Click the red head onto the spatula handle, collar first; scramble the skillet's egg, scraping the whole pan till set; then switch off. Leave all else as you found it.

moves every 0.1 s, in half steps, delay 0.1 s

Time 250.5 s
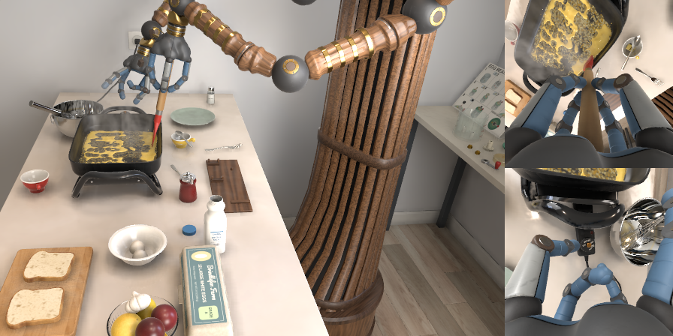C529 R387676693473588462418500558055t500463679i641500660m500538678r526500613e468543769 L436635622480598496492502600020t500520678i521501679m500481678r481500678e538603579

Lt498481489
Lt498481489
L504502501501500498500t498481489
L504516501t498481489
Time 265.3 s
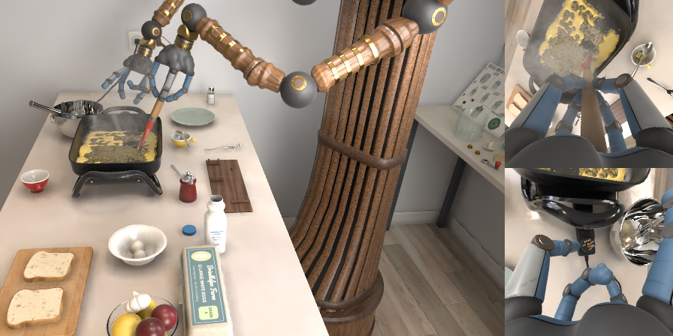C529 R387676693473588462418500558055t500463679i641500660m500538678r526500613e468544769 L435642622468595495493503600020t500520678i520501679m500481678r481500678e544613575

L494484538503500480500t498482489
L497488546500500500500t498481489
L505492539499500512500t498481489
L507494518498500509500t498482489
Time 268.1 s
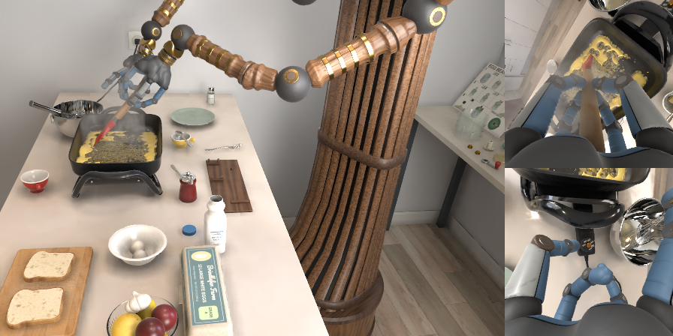C529 R387676693473588462418500558055t500463679i641500660m500538678r526500613e468544769 L405652626438578489490506599020t500520678i521501679m501481678r481500678e541612584

L479498537t498482489
L506496548500500500500t498482489
L534492544502500497500t498484491i475500485m500523486r526500483
L564488529502500494500t498487493i480499489m500518490r522500487e510514487
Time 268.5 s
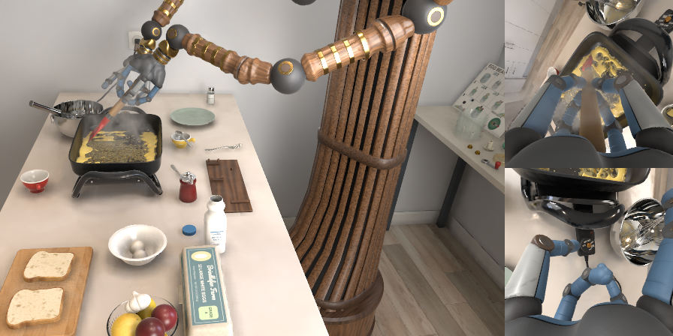C529 R387676693473588462418500558055t500463679i641500660m500538678r526500613e468543769 L401652634437577489490506599020t500520678i521501679m501481678r481500678e537609592

L585482517501500488500t498486492i478499488m500520489r523500486
L597476514503500482500t498484491i475500486m500523487r526500484
L593472516507500475500t498482490i472500484m500526485r528500482
L579466515506500466500t498482489i471500482m499527483r529500481
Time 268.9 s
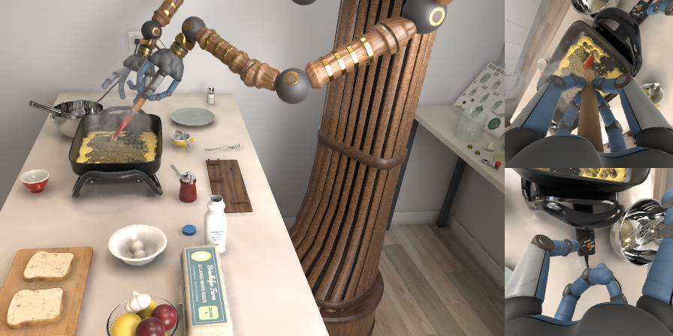C529 R388676693473588462418500558055t500463679i641500660m500538678r526500613e468543769 L420648639445583491491505599020t500520678i521501679m501480678r481500678e542615587

L561464512506500462500t498482489e469454517
L543464510508500460500t498482489e462440524
L523470515507500465500t498482489
L505480529504500475500t498482489
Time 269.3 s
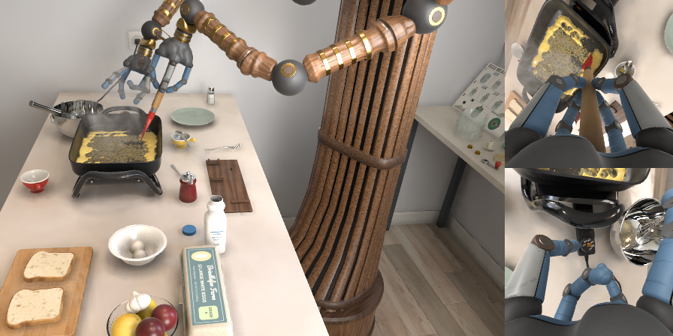C529 R387676693473588462418500558055t500463679i641500660m500538678r526500613e468544769 L432642641468595495492502600020t500520678i521501679m500481678r481500678e538609588

L496488542502500491500t498482489
L493492545498500509500t498481489
L490502533496500522500t498481489
L485520509494500528500t498482489r528500482
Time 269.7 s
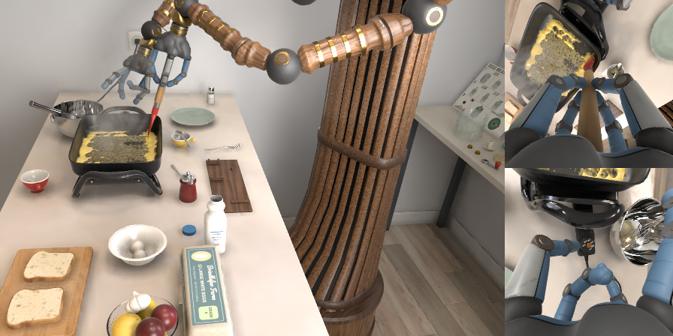C529 R387676693473588462418500558055t500463679i641500660m500538678r526500613e468543769 L430640650470595495492502600020t500520678i521501679m500481678r481500678e534603596

L472532494494500531500t498482489
L459536488496500532500t498482489
L441532488495500529500t498482489r529500481e508514499
L428528485496500525500t498482489e494494511
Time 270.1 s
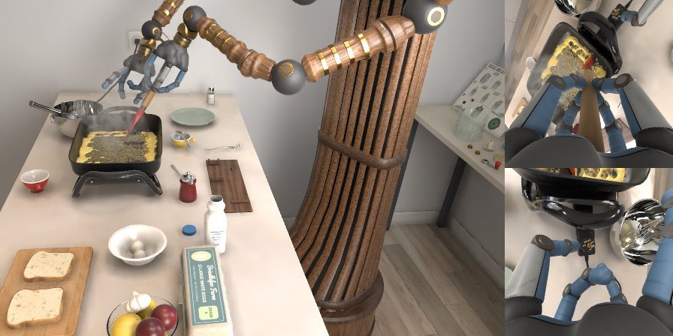C529 R388676693473588462418500558055t500463679i641500660m500538678r526500613e468543768 L421647649450586491491504599020t500520678i520501679m500481678r481500678e538610594

L422520483498500519500t498482489e487480523
L428514485497502513500t498482489e483472532
L444508487497502510500t498482489e483474532
L463502489500500507500t498482489e486478525
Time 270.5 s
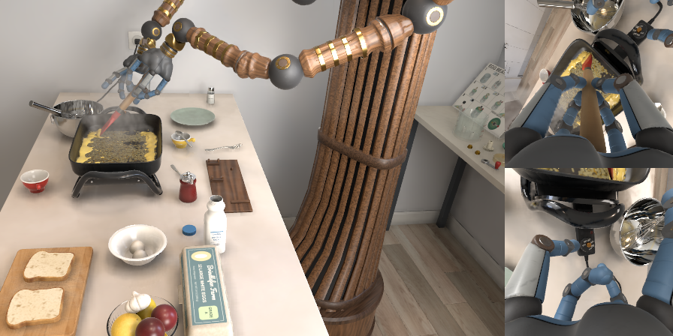C529 R387676693473588462418500558055t500463679i641500660m500538678r526500613e468544769 L404651646440579489490506599020t500520678i520501679m500481678r481500678e536607598

Lt498482489e492486514
L510502497t498482489m500526484r528500482
L530500503502500497500t498482489
L554490511503500492500t498481489
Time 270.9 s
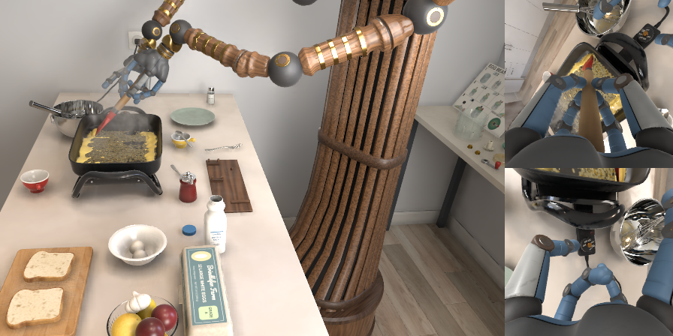C529 R388676693473588462418500558055t500463679i641500660m500538678r526500613e468544768 L402651645438578489490506599020t500521678i520501679m500481678r481500678e535606599

L576482516501500488500t498481489
L586478516502500484500t498482489e511512483
L583474516504500478500t498482489e502496491
L571468512505500471500t498482489e488478506
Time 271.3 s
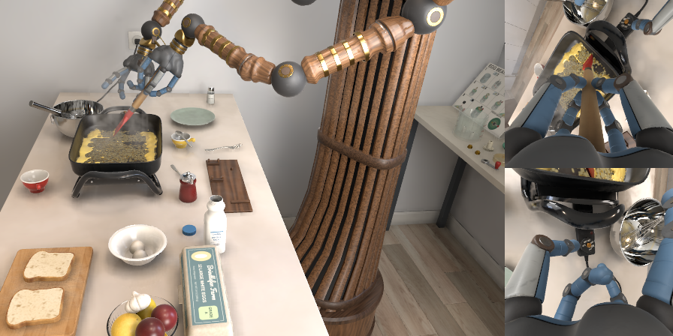C529 R388676693473588462418500558055t500463679i641500660m500538678r526500613e468543769 L418648649445583491491505599020t500520678i520501679m500481678r481500678e539612594

L555468510506500466500t498482489e478464519
L540470508506500466500t498482489e472454526
L526472495504500468500t498482489i472499482e473450525
L519476475505500471500t498481489r529500481e477454513
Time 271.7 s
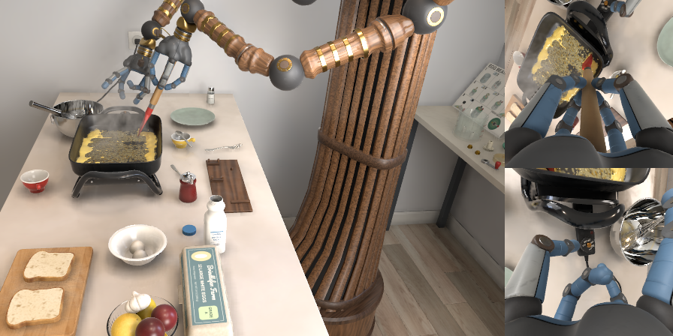C529 R387676693473588462418500558055t500463679i641500660m500538678r526500613e468544769 L429643650465594495492503600020t500521678i520501679m500481678r481500678e536607595

L519480459505498481500t498482490e488472496
L518484453501498498500t498482489e505500474
L516490467498500506500t498482489
L509494485t498482489
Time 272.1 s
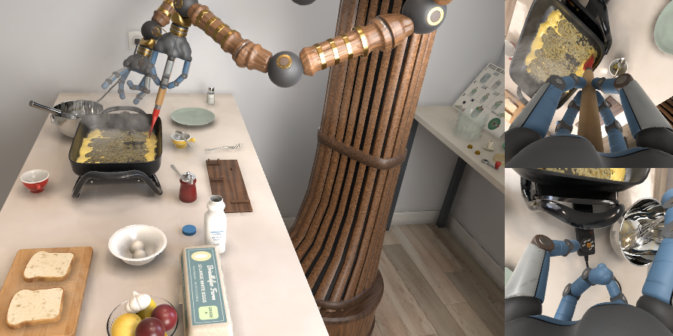C529 R387676693473588462418500558055t500463679i641500660m500538678r526500613e468543768 L432640642473596496491501600020t500520678i521501679m500481678r481500678e535604592

Lt498482489
Lt498482489
Lt498482489
L506496499t498482489
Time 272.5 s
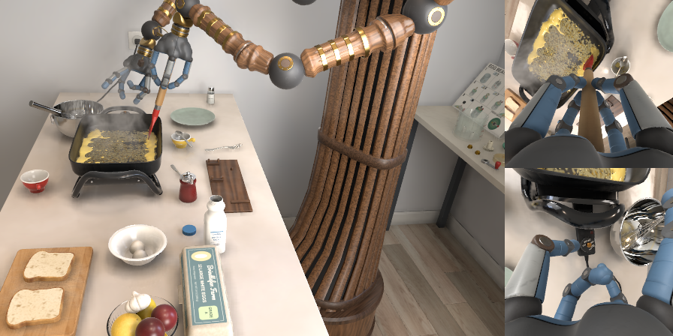C529 R387676693473588462418500558055t500463679i641500660m500538678r526500613e468544769 L433639642473596496492502600020t500520678i521501679m500481678r481500678e536604590

Lt498482489
Lt498482489
L495510496499500512500t498482489
L484526495495498526500t498482489
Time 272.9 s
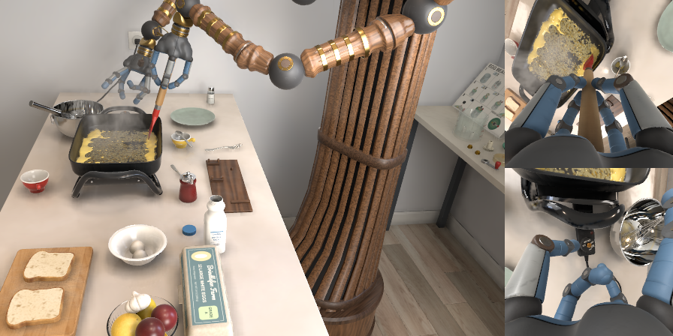C529 R387676693473588462418500558055t500463679i641500660m500538678r526500613e468543769 L432639641472596496491502600020t500520678i521501679m500481678r481500678e536604590

L469538491493498535500t498482489
L450540489494500538500t498482489
L430536486494500534500t498482489
L414530484495500526500t498482489e489490517
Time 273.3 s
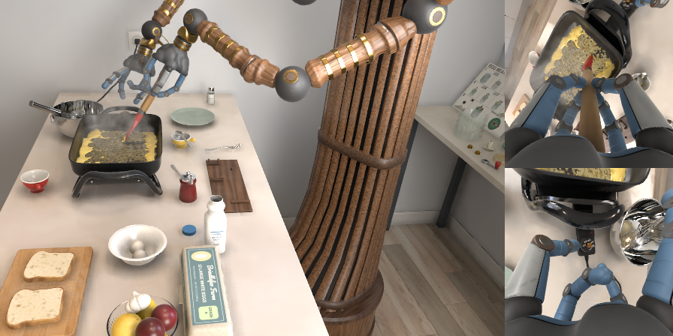C529 R388676693473588462418500558055t500463679i641500660m500538678r526500613e468543769 L422647639449586491490504599020t500520678i520501679m500481678r481500678e541613587

L411520482495500519500t498482489e478470526
L416514481497500513500t498482489e476464535
L439508474500502510500t498482489e483474522
L469504458500502507500t498482490i472499483e493488500
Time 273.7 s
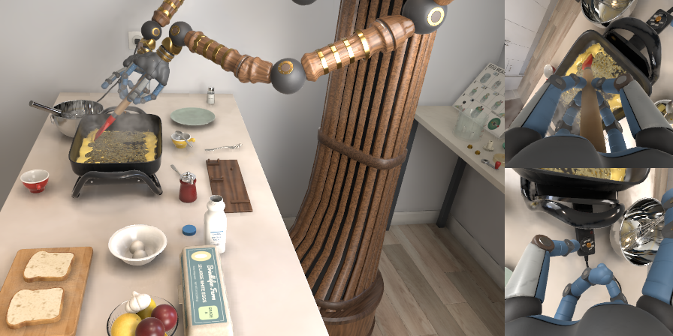C529 R387676693473588462418500558055t500463679i641500660m500538678r526500613e468544769 L402652635439579489489506599020t500520678i520501679m500481678r481500678e537609592

L501498450t498482489e506504479
L527494455500500500500t498482489e514514468
L552492475501500496500t498482489e519520469
L574488502502500491500t498482489e521524476
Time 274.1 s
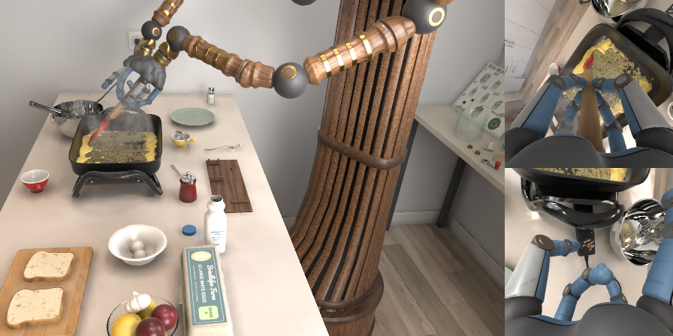C529 R387676693473588462418500558055t500463679i641500660m500538678r526500613e468543768 L403652626438578489489506599020t500520678i520501679m500480678r481500678e539610587

L588480517503498487500t498482489e517520481
L596478523503498482500t498482489e513514487
L590470521505500474500t498482489e498496496
L576464516507500465500t498482489e480472507
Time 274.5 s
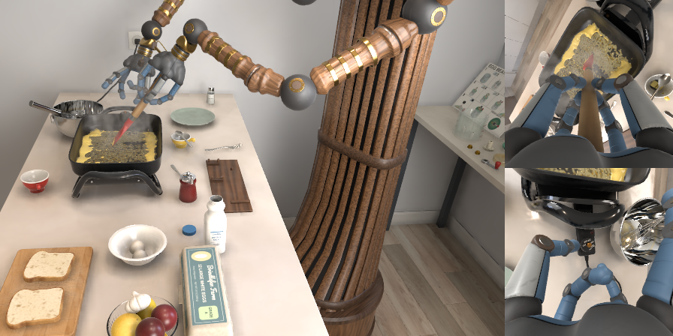C529 R387676693473588462418500558055t500463679i641500660m500538678r526500613e468544769 L423648629446584491490504599020t500520678i520501679m500480678r481500678e545617580

L555462510506500459500t498482489e464450520
L540466508506500459500t498482489e458440528
L523472493507500465500t498482489
L510478470505500471500t498482490
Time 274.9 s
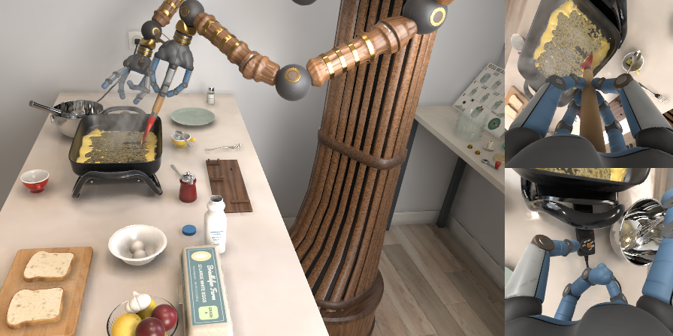C529 R387676693473588462418500558055t500463679i641500660m500538678r526500613e468544769 L434642630470595495491502600020t500520678i520501679m500480678r481500678e541610582

L510486457501500488500t498482490
L517492458498498509500t498482489
L510506467496498522500t498482489
L489524484494500531500t498485492i476500487m500522487r525501485
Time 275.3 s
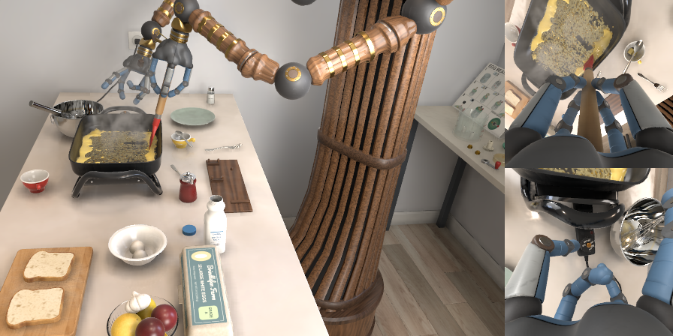C529 R387676693473588462418500558055t500463679i641500660m500538678r526500613e468543769 L436640622473596496490502600020t500520678i521501679m500480678r481500678e540608578

L466536494492500537500t498488493i480500489m500519489r522501487
L449540494491500538500t498486492i477499487m499521488r524500485e526536492
L429540488493500532500t498484491i474499485m499524486r527500483e510516503
L411530482496500525500t498482490i472499483m499526484r529500481e491492515
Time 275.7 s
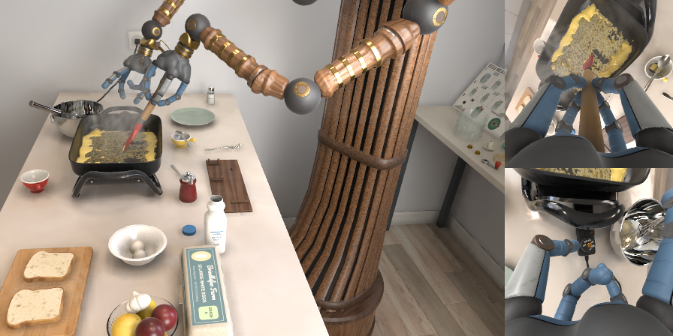C529 R388676693473588462418500558055t500463679i641500660m500538678r526500613e468544769 L426647619449585491490505599021t500521678i521501679m500481678r481500678e548618575

L409520481498500519500t498481489i471499482m500527483e476476525
L416514481496500515500t498482489e472470529
L439508474497502510500t498482489e480476520
L468502460500502507500t498482489e492486501
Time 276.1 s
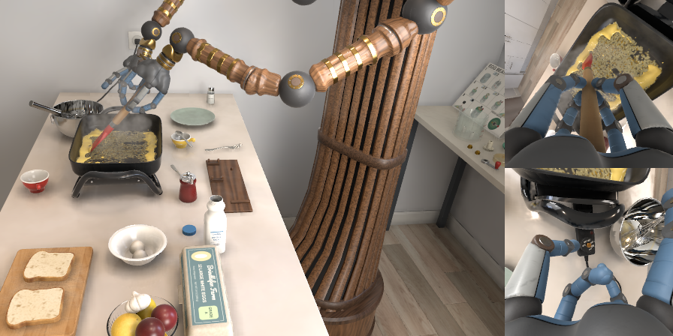C529 R387676693473588462418500558055t500463679i641500660m500538678r526500613e468544769 L406652615439578488489506599020t500520678i520501679m500481678r481500678e544614579

L501498453t498482489e505498481
L529496456501500498500t498482490
L553490477501500496500t498482490
L572484502502500494500t498482490
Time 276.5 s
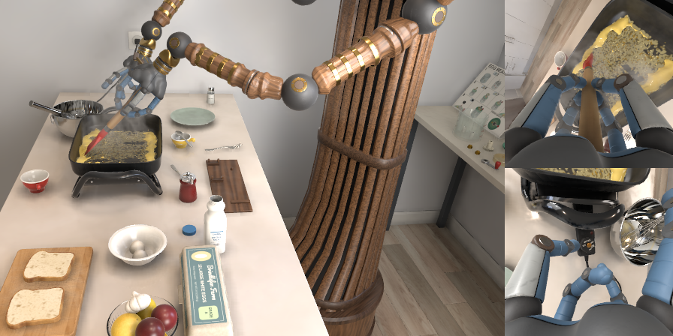C529 R387676693473588462418500558055t500463679i641500660m500538678r526500613e468543769 L407652606438578489489505599020t500520678i521501679m500480678r481500678e546615575

L588482517503500487500t498482489
L595478520502498481500t498482489e514510485
L590470521505498474500t498482489e497488490
L576464516507500465500t498482489
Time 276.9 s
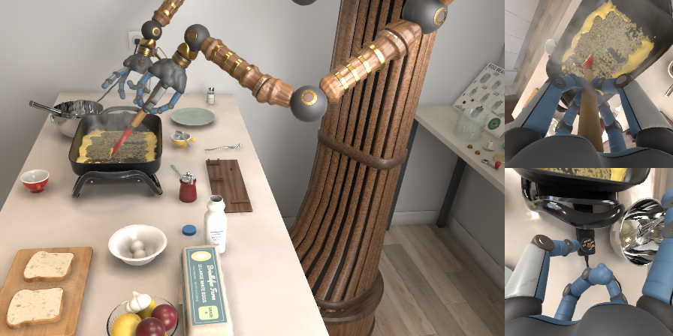C529 R388676693473588462418500558055t500463679i641500660m500538678r526500613e468544769 L426648609446584491490504599020t500520678i521501679m500481678r481500678e552621569

L555462510508500460500t498482489
L537466508506500459500t498482489
L522472491505500464500t498482490
L512478471505500471500t498482489
